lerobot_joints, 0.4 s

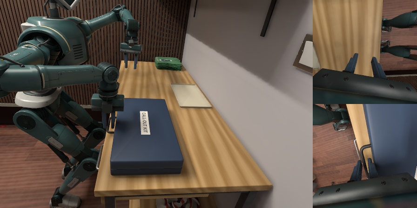R joints 58 95 -64 130 -92 85 -53, 299 -383 45, -1 -1 -100, 100 -1 -1, 18. L joints 116 26 -103 110 -66 76 -26, 378 36 148, -2 -9 -100, -96 27 0, 40. Torso joints 297. Base. Camera 374 -997 474, 14 87 -47, 99 -11 8
{"right_j1.pos": 58.1, "right_j2.pos": 94.9, "right_j3.pos": -63.5, "right_j4.pos": 130.4, "right_j5.pos": -91.8, "right_j6.pos": 85.1, "right_j7.pos": -53.4, "right_grip.pos": 16, "left_j1.pos": 115.7, "left_j2.pos": 25.6, "left_j3.pos": -102.8, "left_j4.pos": 109.7, "left_j5.pos": -66.2, "left_j6.pos": 76.4, "left_j7.pos": -26.2, "left_grip.pos": 36, "t1.pos": 296.5, "forward.pos": 0.0, "left.pos": 0.0, "turn_left.pos": 0.0}

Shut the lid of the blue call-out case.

{"right_j1.pos": 58.8, "right_j2.pos": 95.1, "right_j3.pos": -62.7, "right_j4.pos": 130.3, "right_j5.pos": -90.7, "right_j6.pos": 86.2, "right_j7.pos": -53.4, "right_grip.pos": 14, "left_j1.pos": 115.7, "left_j2.pos": 25.7, "left_j3.pos": -102.8, "left_j4.pos": 109.7, "left_j5.pos": -66.2, "left_j6.pos": 76.4, "left_j7.pos": -26.2, "left_grip.pos": 36, "t1.pos": 296.6, "forward.pos": 0.0, "left.pos": 0.0, "turn_left.pos": 0.0}
